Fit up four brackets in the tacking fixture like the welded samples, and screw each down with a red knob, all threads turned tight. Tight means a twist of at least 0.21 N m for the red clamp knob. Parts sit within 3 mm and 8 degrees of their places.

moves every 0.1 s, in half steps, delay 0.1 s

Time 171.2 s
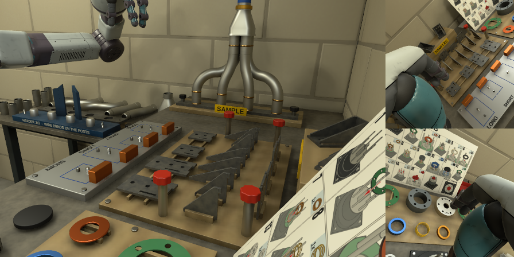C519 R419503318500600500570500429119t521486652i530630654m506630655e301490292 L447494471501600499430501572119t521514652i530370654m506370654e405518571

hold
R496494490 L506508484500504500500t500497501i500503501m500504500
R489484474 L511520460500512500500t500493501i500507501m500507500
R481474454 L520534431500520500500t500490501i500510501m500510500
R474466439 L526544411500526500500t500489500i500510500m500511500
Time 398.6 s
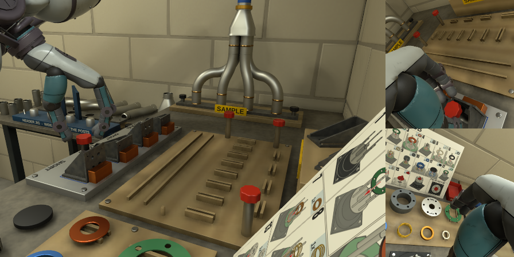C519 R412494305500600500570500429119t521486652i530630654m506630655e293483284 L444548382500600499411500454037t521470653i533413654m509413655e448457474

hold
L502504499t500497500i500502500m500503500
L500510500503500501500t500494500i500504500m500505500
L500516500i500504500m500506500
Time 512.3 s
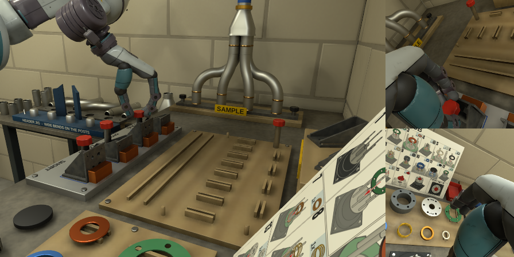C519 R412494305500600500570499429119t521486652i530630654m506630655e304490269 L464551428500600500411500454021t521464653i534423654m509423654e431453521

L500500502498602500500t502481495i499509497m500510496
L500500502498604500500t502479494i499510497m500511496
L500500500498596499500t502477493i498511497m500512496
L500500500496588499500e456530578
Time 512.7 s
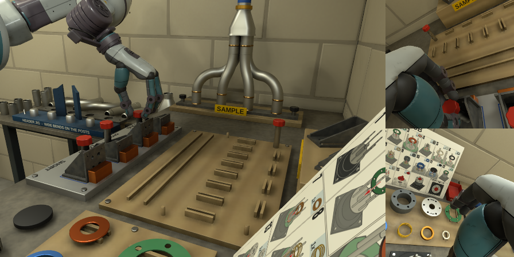C519 R412494305500600500571499429119t521486652i530630654m506630655e304490269 L464551428500600501401500514020t522463653i534424654m509423654e424460541

L502500500496582501500m499512495e460512558
L500500500499574502500
L502500500499566502500
L502500500499562502500e490512521
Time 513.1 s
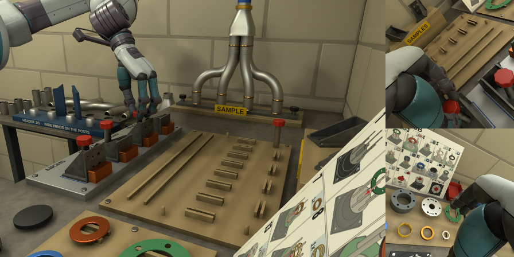C519 R412494305500600500570499429119t521486652i530630654m506630655e304490269 L464550428501600501425500566019t522464653i534424654m508424654e417464553

L502500500498560500500
L502500500498558500500
L502500500498558500500
L502500500499560502500t500476492
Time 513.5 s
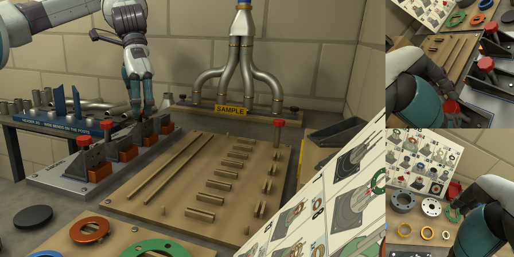C519 R412494305500600500571499429119t521486652i530630654m506630655e304490269 L464550428501600500459500591019t522464653i533424654m508424654e417468556

L502500500499562502500
L501500498500568502500
L501500498500574502500
L501500498500582502500
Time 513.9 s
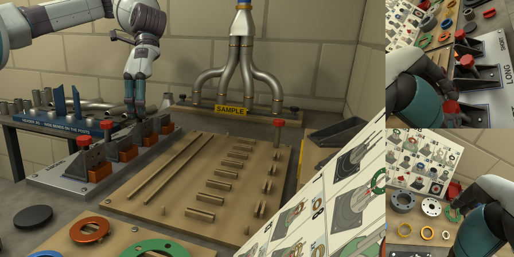C519 R412494305500600499570499429119t521486652i530630654m506630655e304490269 L464550428501600499502501600019t522464653i533424655m508424654e421476555

L502500500500594502500
L501500498500604502500
L501500498502610501500
L501500496502612501500
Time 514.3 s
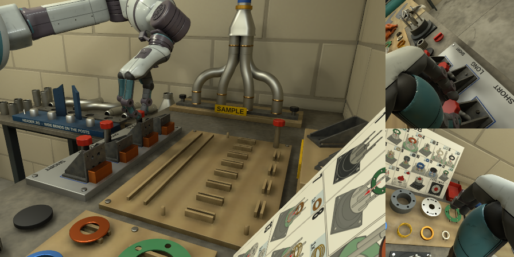C519 R412494305500600499570499429119t521486652i530630654m506630655e304490269 L464551428501600499561501579019t522463653i534424655m508424654e430479543

L501500496502612500500t499477493i498512496m500511496
L501500496502612500500
L501500496504612499500
L501500496504614499500
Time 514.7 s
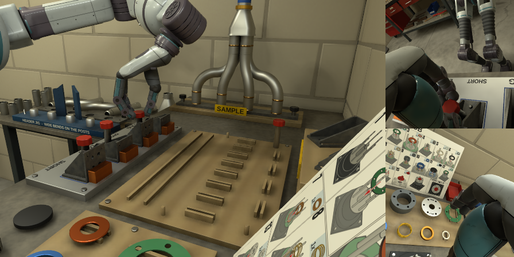C519 R412494305500600499571499429119t521486652i530630654m506630655e304490269 L464551428501600497599500513019t522463653i534424655m509423655e440478524

L499500496504614499500
L499500496504612499500
L499500496503612497500e510492453
L500500498503596497500
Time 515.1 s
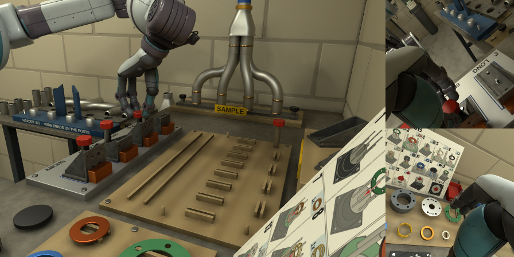C519 R412494305500600499570499429119t521486652i530630654m506630655e304490269 L464551428499600497579499439019t522463653i534423655m509423655e444475509

L500500498503556497500
L500500498503520497500
Lt498478493
hold
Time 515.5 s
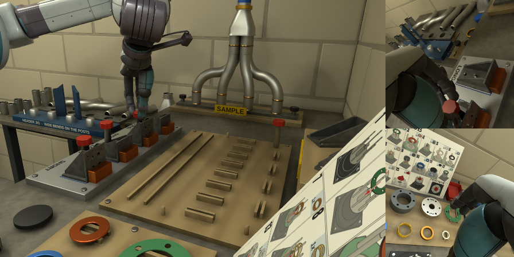C519 R412494305500600500570499429119t521486652i530630654m506630655e304490269 L464551428499600499545499411019t521463653i534423655m509423655e445474505

L500498498t499486496i499507498m500507497
L498496499t500498500i500501500m500501500
L498492499500494500500t501500500i500499500m499500500
L500486498500480500500t501501500m500500499
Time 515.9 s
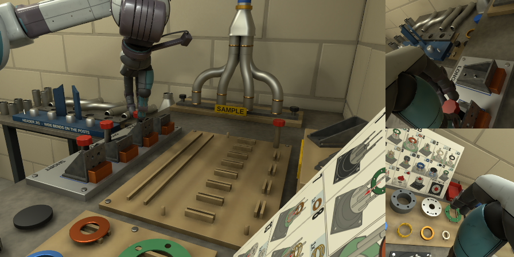C519 R412494305500600500570499429119t521486652i530630654m506630655e304490269 L464551428500600499545500411021t521464653i534423655m509422655e445474505

L500486498501456498500i499499499m500500499
L500490500501426498500t500501500m500499500
L500496500500404500500t500504500i500497500m500497500
L502500501500392502500t500507500i500492500m500492500e493518549
